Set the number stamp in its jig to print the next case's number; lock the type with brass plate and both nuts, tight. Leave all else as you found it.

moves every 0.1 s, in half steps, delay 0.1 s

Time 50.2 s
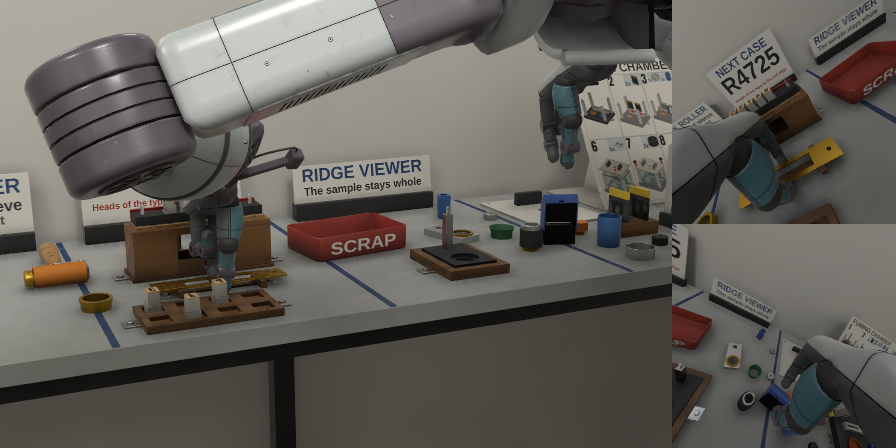C514 R587565646500600500483500599018t522531653i523584655m509554593e706526630 L455599601499600503543503410017t522469653i523418654m509446585e454523462

L500456500
L500434500m500500496
L500420500e498484493
L500414500
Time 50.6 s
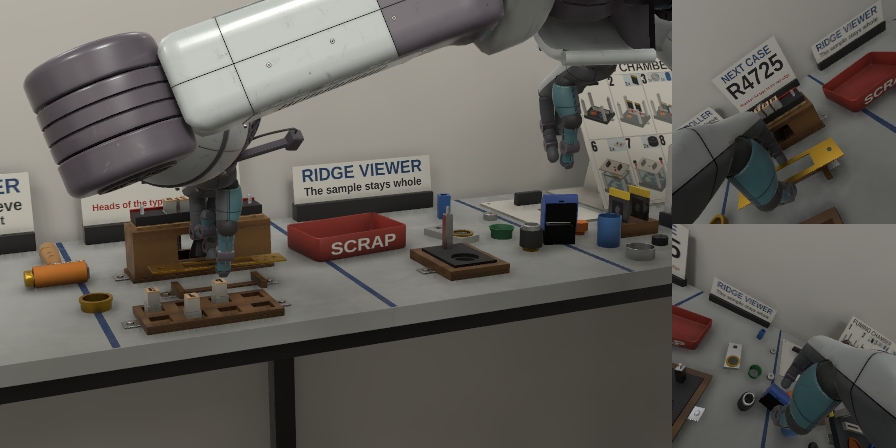C514 R587565646500600500483500599018t522531653i523584655m509554593e706526630 L455588601499600503543503410017t522469653i523418654m509446580e455522460

L499416502m500498499
L497418509496500499500
L490424522494500498500
L479450548491500497500
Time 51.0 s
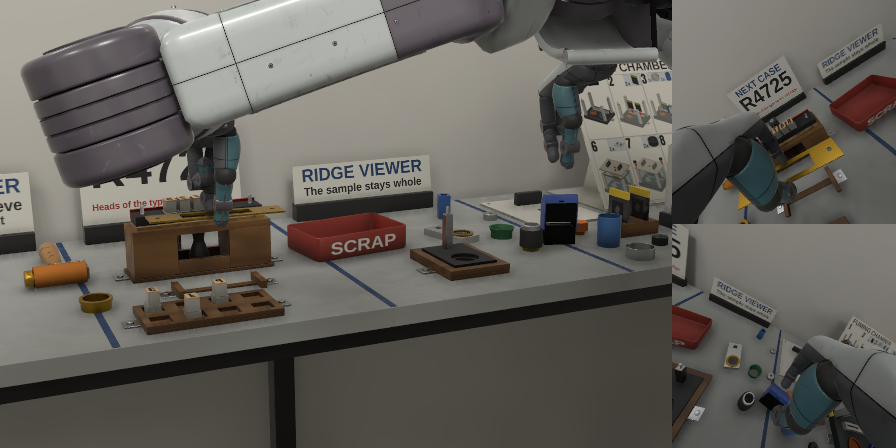C514 R587565646500600500483500599018t522531653i523584655m509554593e706526630 L455570602500600502543502410018t522469653i523418654m509444579e453519463

L469476569487500495500
L463492580483500494500
L463500578484500492500
L469502569488500493500
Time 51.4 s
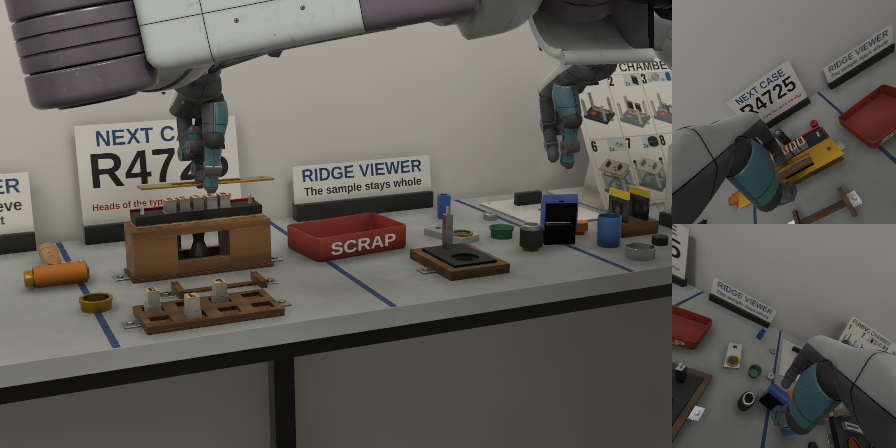C514 R587565646500600500483500599018t522531653i523584655m509554593e706526630 L449565616504600491542490410018t522469653i523418654m509444579e443498485

L475506557491500497500
L483518534494500498500
L493528514
L497522503500500500500
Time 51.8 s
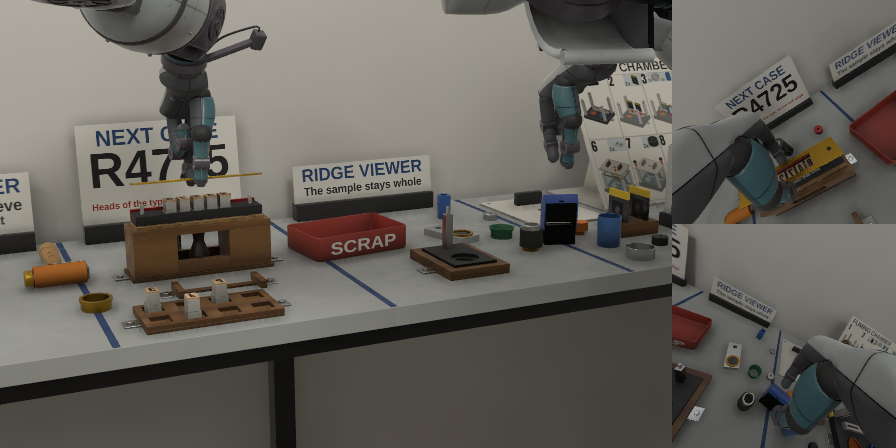C514 R587565646500600500483500599018t522531653i523584655m509554593e706526630 L445568627507598484542483411018t522469653i523418654m509444579e441485499

hold
L501500498
hold
hold
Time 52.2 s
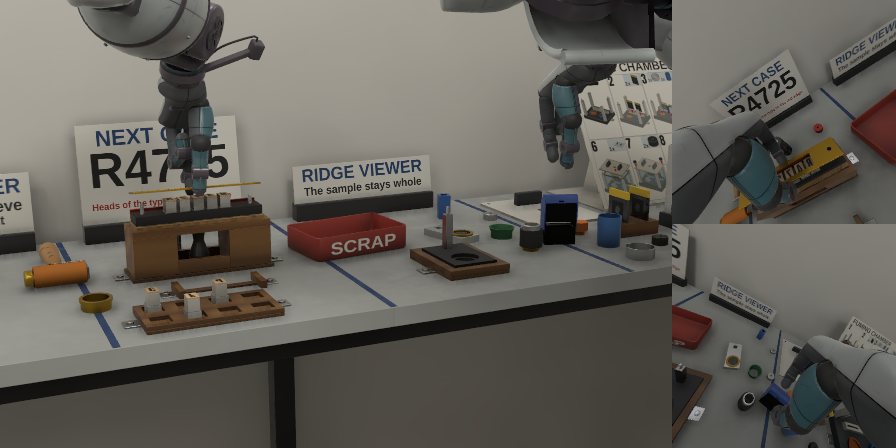C514 R587565646500600500483500599018t522531653i523584655m509554593e706526630 L445570627507599484542483411018t522469653i523418654m509444579e441485500

hold
L499506502499498497500
L499510502497498497500
L497510501497498497500t500488498
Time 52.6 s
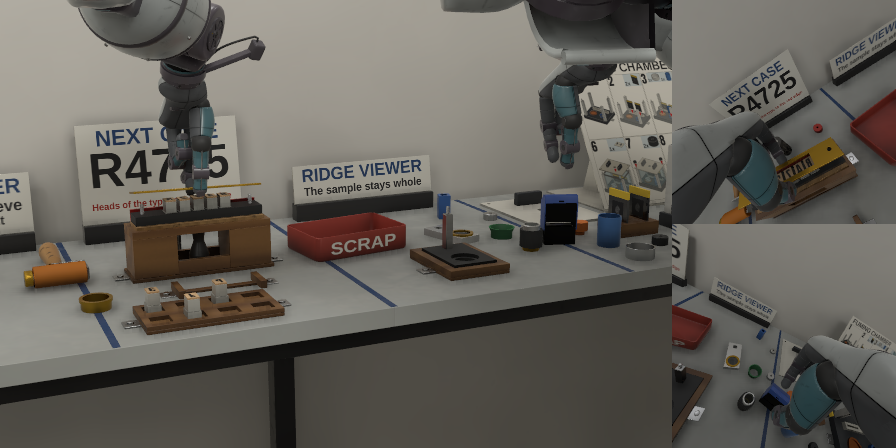C514 R587565646500600500483500599018t522531653i523584655m509554593e706526630 L445571627508598484542482411018t522469653i523418654m509444579e441484501

L499508502
L500506500500500500500
hold
L501500498
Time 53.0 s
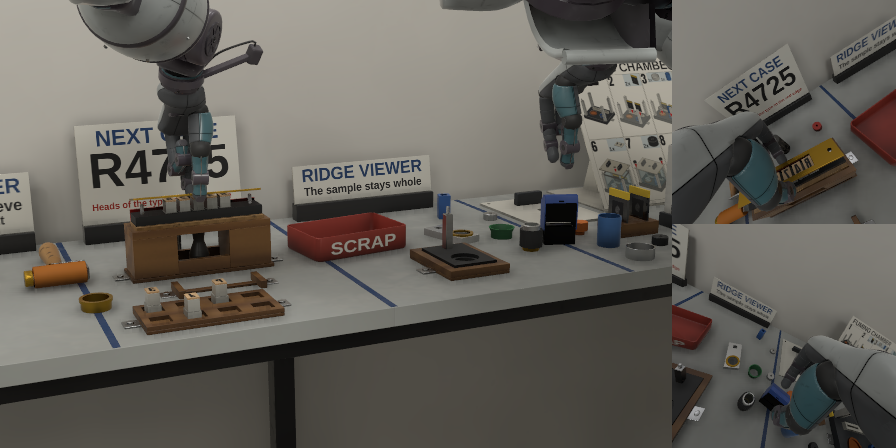C514 R587565646500600500483500599018t522531653i523584655m509554593e706526630 L445573627509598483542481412017t521469653i523417654m509444579e441483502

L503500497
L503500497
L501500496
L501500496506500502500
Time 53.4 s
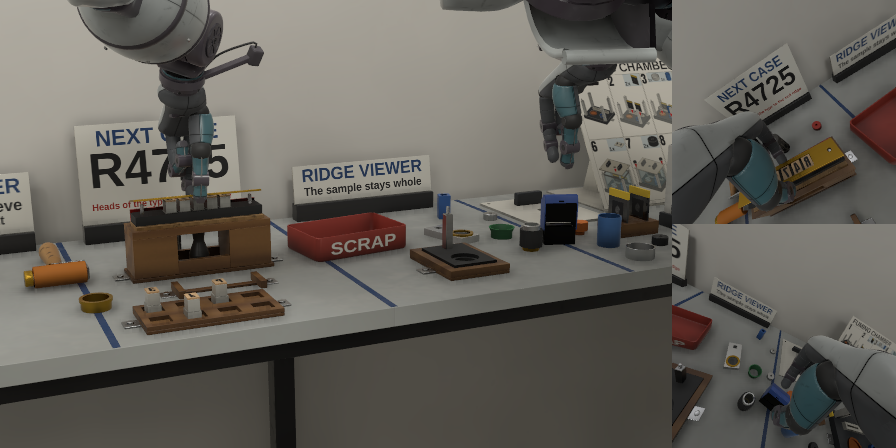C514 R587565646500600500483500599018t522531653i523584655m509554593e706526630 L445573626508598483543481412017t521468653i523417654m509444579e441484501

L501500496511500506500
L501500496512500507500
L501500496515500505500
L501500496515500505500
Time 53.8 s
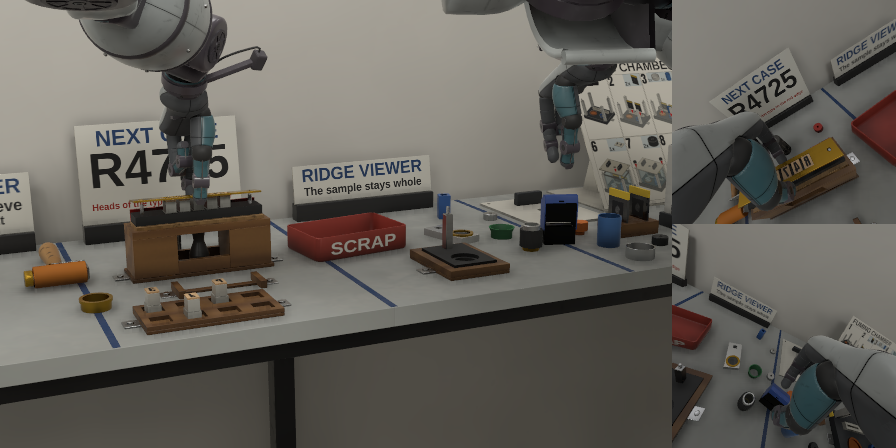C514 R587565646500600500483500599018t522531653i523584655m509554593e706526630 L445573626505599490543489410017t521468653i523417654m509444579e441489495

L503502497512500507500
L501502498511500506500
L502502501509500503500
hold
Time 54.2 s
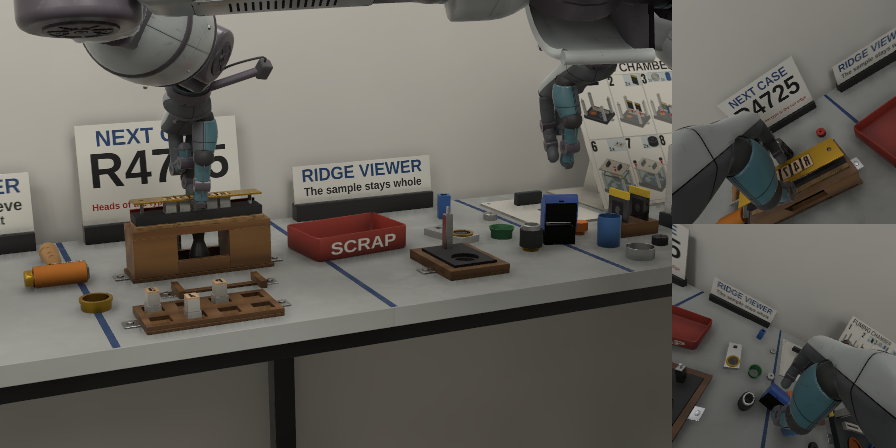C514 R587565646500600500483500599018t522531653i523584655m509554593e706526630 L445573626501600500543499410017t521468653i523417654m509444579e442495489

hold
hold
L499500497501498498500
L499500497503498497500
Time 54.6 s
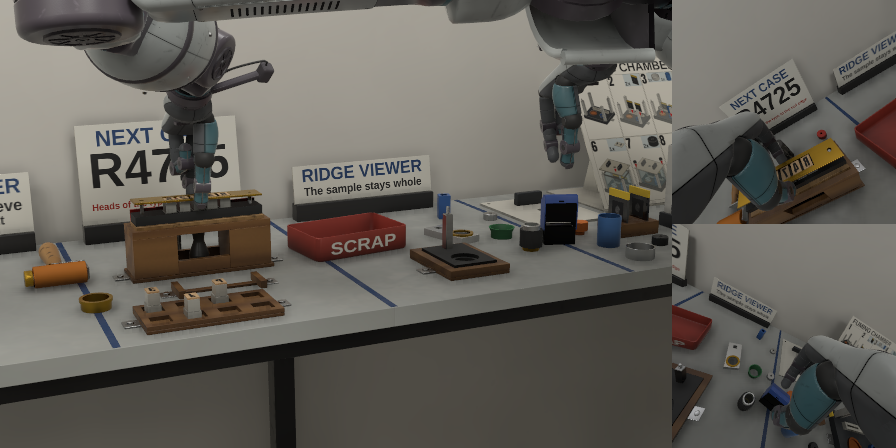C514 R587565646500600500483500599018t522531653i523584655m509554593e706526630 L445573626501600501543501410017t521468653i523417654m509444579e442495489

hold
L500502500
L500502500
L500502500
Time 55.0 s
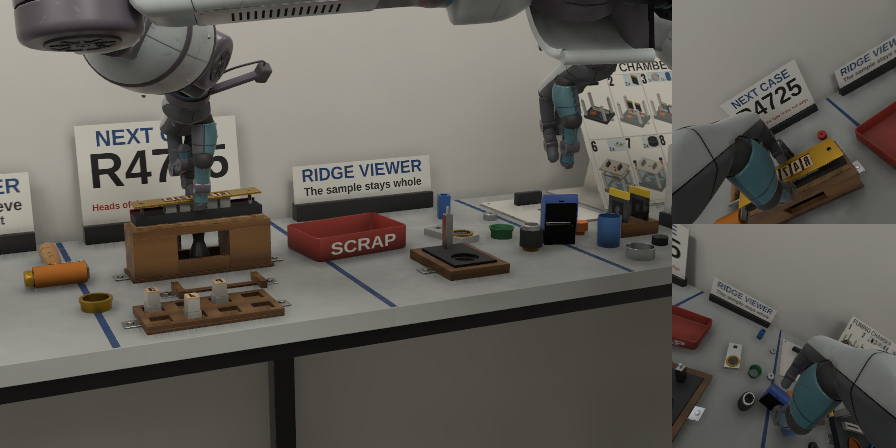C514 R587565646500600500483500599018t522531653i523584655m509554593e706526630 L445574626502600503544501410017t521468653i523417654m509444579e442496488

L500502500
L500502500
hold
hold
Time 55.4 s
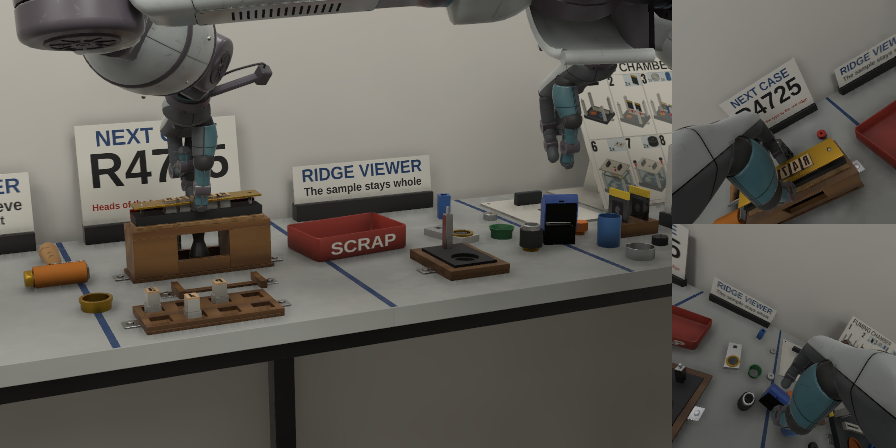C514 R587565646500600500483500599018t522531653i523584655m509554593e706526630 L445574626502600502544501410017t521468653i523417654m509444579e442496488

R499494504500496500500 Lt501492498i501508498
R500490506500492500500 L500498500t500497500i500503500
R499488508500492500500 Lt500501500i500499500
R499490508500490500500
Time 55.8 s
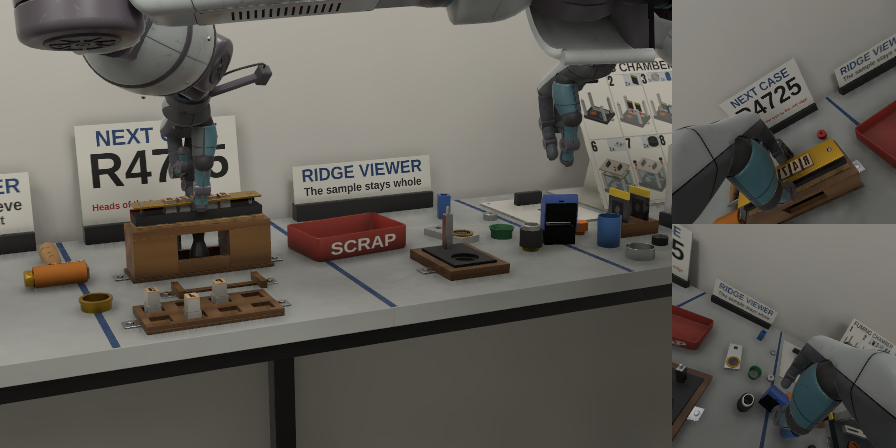C514 R587564647500600500479500598018t522531653i523584655m509554593e707525630 L445574626502600502544501410018t521469653i523416655m509444579e442496488

R498492510500488500500 Lt500501500i500499500
R498494512501484503500 L500494500t500501500i500499500m500500501
R497496514501480503500 L502474501t500505500i499494500m500501506e499498496
R498498516500480500500 L508452503t501499500i500501500m500500507
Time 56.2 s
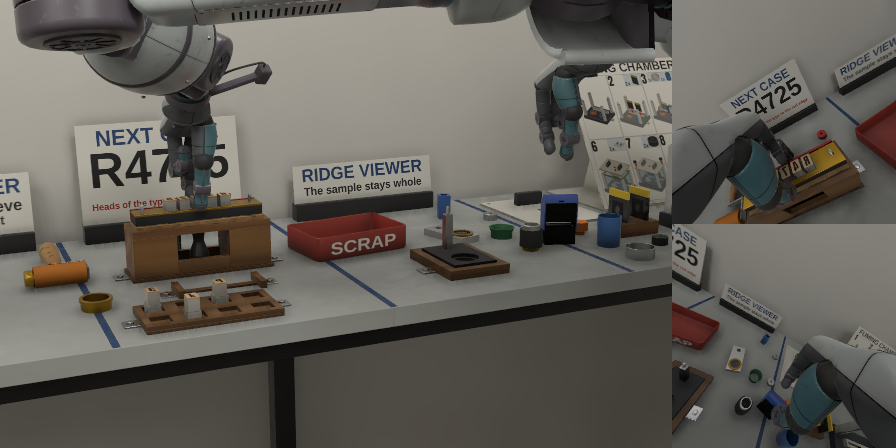C514 R587562649500600501469499595018t522531653i523584655m509554593e711523629 L445573626502600503544501410020t521470653i523415655m509444579e442496488

R498500518500478500500 L530446517500508500500i500501500m500500507
R498500518499476502500e524486494 L554452534500518500500m500500507
R496500522499476502500 L574472548499524502500m500500503
R498500525501474503500 L588490557500528500500m500500503
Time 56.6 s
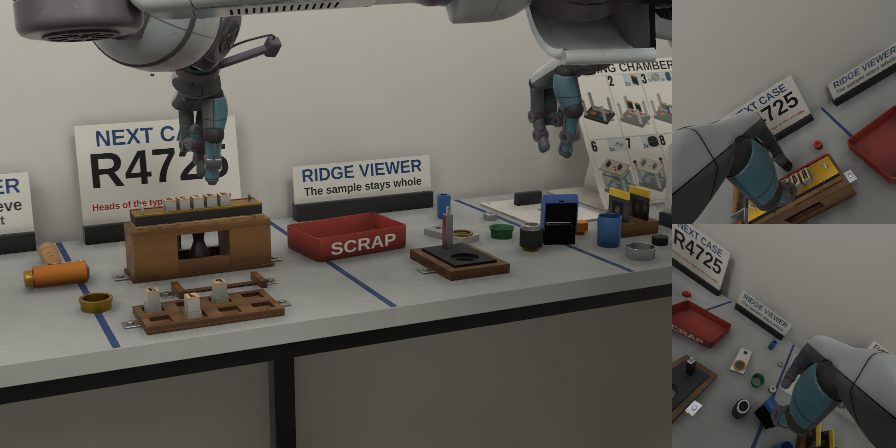C514 R586562652500600501455500590018t522531653i523584655m509554593e713521629 L451564629502600503538502408019t521469653i523415655m509444587e442493490

R498500525501472503500 L592500559500530500500m500500502
R498498525501472503500 L592500557500530500500e499438587
R496498524499472502500 L590500556500528500500m500500502e503442586
R494498523499472502500 L590500556501528498500e509446593
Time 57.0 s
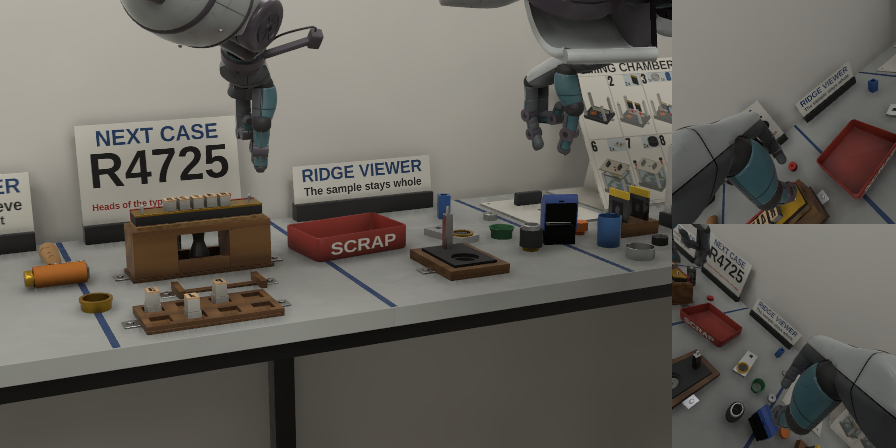C514 R585562658500600501436499577018t522531653i523584655m509554593e718518627 L474562642502600502515501401019t521469653i523415655m509445591e441476512

R496498524501472503500 L590500556501530498500m500501502e514450592
R498500523501472503500 L592500557500530500500e517456593
R498502525499472502500 L592500557502528501500e523460595
R496500524499472502500 L592500559503528499500e527462595
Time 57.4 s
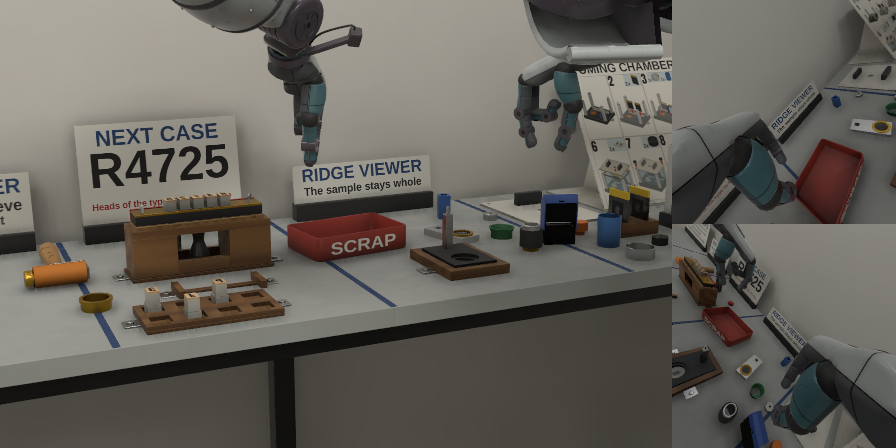C514 R584562663499600501421498561018t522531653i523584655m509554593e719516627 L494562654501600501493501400018t521469653i523415655m509446593e446465533

R496502522501472503500 L588500557501528498500e532468594
R496502524501472503500 L590498558501530498500
R496506522500474500500 L590498556502530501500
R495508519500476500500e492494505 L590500556502528501500
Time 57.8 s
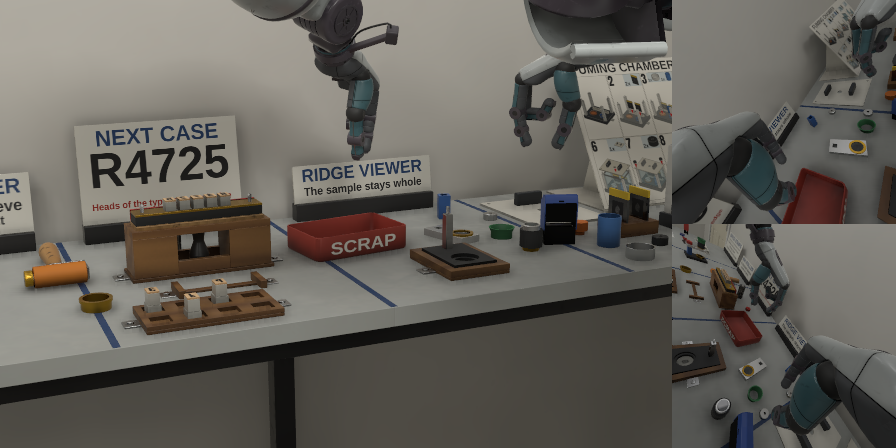C514 R584563668498600501410498543018t522531653i523584655m509554593e718515628 L514562666502600501472501404018t521469653i523415655m509446593e454458553

R496522516499480502500e495502502 L590500558503528499500
R498534512499486502500 L590500556501528498500
R499542508500490500500 L590500556501528498500
R498540510502490501500 L592498559502530501500
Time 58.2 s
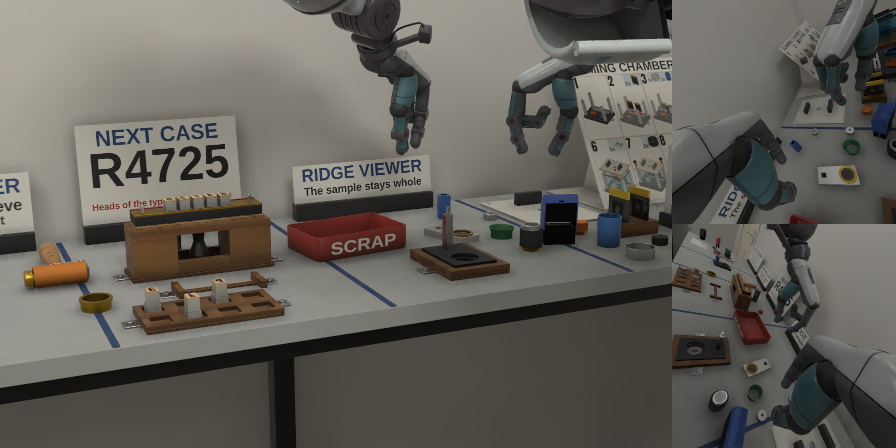C514 R583568671498600500405498531018t522531653i523584655m509554593e717516628 L532563676502600501454501411018t521469653i523415655m509446593e462457567

R498542506 L590502556502530501500
R499542504500496500500 L590502556503528499500
R500542500 L589506555503528499500
R500540500e499512496 L585516554503528499500
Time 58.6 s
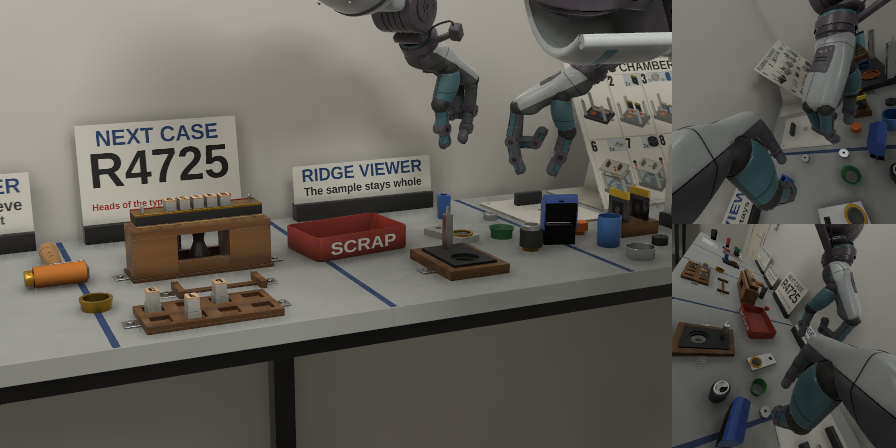C514 R583578672498600501403498526018t522531653i523584655m509554593e716522627 L555563689502600501434502425018t521469653i523415655m509446593e476465587

R502538501 L566546541501522498500
R501534503 L544578526500514500500
R500530500 L519598513
R498522499 L505594504e508566513
